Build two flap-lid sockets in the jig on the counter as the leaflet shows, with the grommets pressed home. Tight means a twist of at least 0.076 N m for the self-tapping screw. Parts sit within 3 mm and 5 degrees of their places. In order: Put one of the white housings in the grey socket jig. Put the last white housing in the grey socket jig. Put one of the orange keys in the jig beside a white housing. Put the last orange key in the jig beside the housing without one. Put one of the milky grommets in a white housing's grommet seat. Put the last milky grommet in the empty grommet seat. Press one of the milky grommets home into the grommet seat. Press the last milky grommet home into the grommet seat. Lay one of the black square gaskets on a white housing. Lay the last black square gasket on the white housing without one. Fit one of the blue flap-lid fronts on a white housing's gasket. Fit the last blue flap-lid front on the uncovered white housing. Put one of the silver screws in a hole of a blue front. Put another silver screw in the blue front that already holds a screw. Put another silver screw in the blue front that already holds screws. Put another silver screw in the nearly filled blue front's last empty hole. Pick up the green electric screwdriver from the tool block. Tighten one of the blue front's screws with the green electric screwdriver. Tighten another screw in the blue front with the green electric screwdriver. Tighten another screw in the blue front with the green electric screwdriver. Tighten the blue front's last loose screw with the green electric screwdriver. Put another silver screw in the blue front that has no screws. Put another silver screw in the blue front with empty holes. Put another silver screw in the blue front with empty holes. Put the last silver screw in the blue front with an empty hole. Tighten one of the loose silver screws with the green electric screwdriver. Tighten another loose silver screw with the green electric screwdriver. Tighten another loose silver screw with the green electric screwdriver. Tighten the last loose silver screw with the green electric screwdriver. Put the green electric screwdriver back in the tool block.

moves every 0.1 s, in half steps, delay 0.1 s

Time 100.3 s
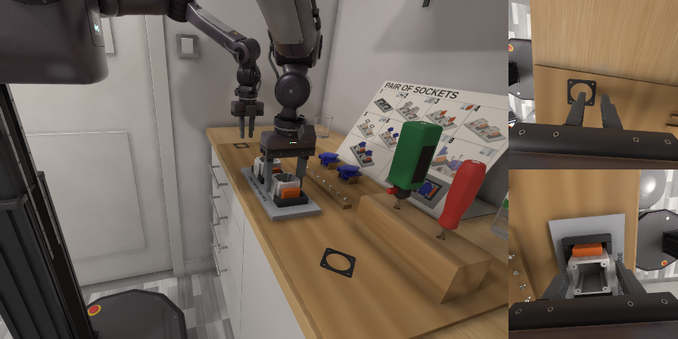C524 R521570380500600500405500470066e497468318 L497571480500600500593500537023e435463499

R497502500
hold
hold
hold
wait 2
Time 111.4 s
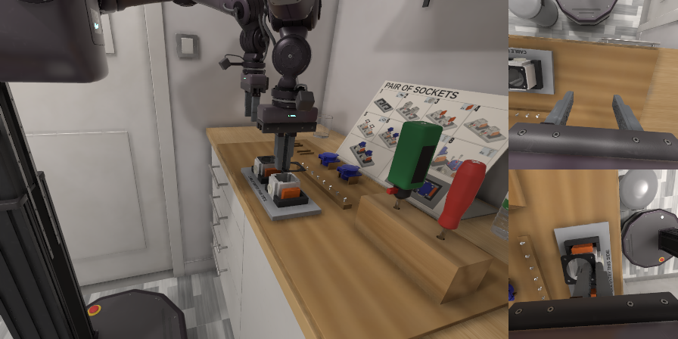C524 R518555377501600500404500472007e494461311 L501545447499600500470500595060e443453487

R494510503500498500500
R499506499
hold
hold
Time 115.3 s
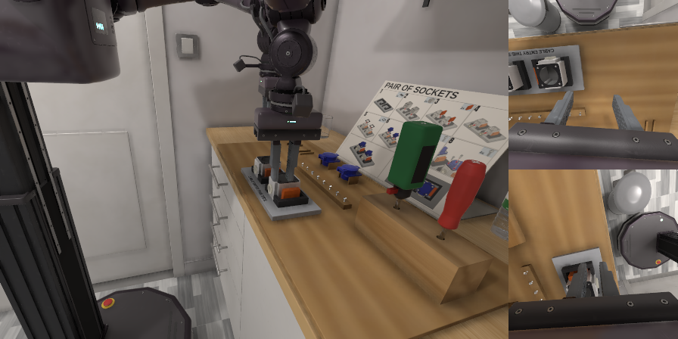C524 R517554357501600500401501486019e484459299 L514545428499600500489500599060e462453480

B512504428
B511505429
B511505432
B510504438
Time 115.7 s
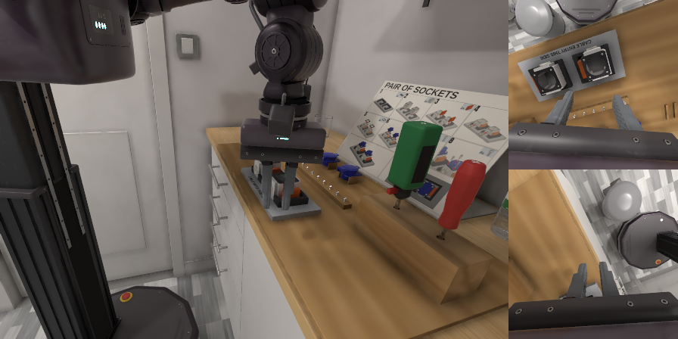C524 R512554333501600500400501508019e466459284 L524545402499600500511500599060e485453465

B509503447
B507503457
B505502469
B503501483
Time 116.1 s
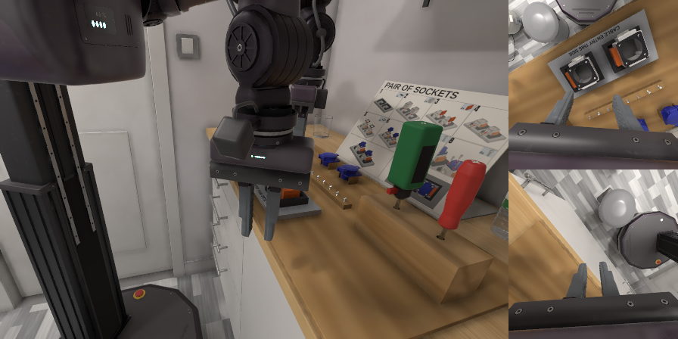C524 R505554317501600500403501523019e451459275 L528545383499600500526500596060e500453450

hold
hold
L503502514500514500506 B500500500
L512506525500530500500
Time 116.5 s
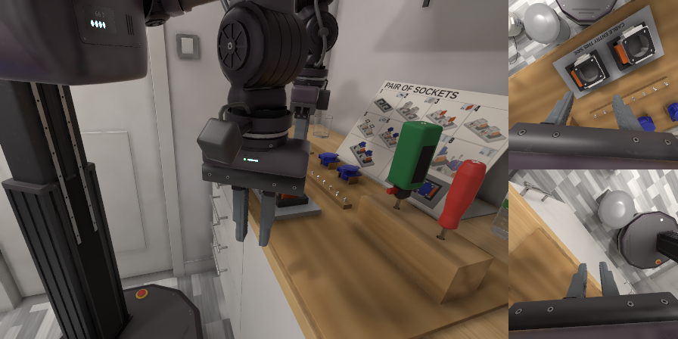C524 R504554316501600500403501525019e448459274 L528545382499600500530500595060e502453448

L523510539500548500500
L530514552499564499500
L533516558499572499500e495488523
L533516560500574500500
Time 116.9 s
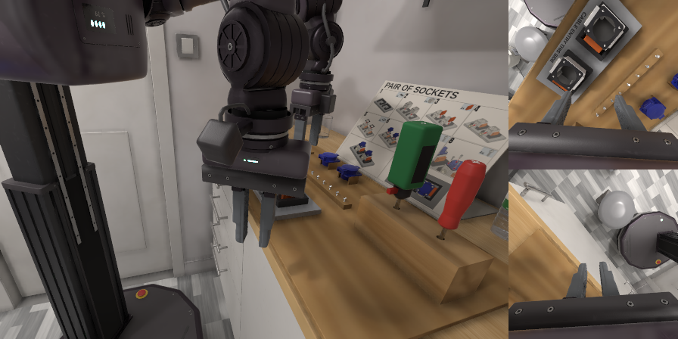C524 R504554315501600500403501525019e448459274 L534548391500600500566500575066e502453452

L533514558500574500500
L533514558500574500500
L533516558499574499500e499508518
L533516558499574499500e502522524
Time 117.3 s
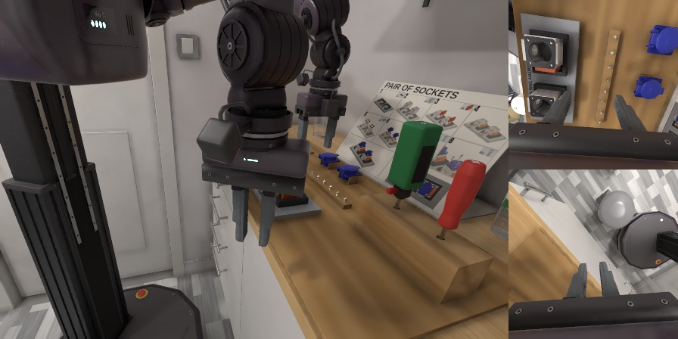C524 R504554315501600500403501525019e448459274 L541552402499600500594501534066e501450457

L532516559500574500500e503530523
L532516559501574499500e502526518
L532516559500574497500e502524516
L533516558500576500500e502526513
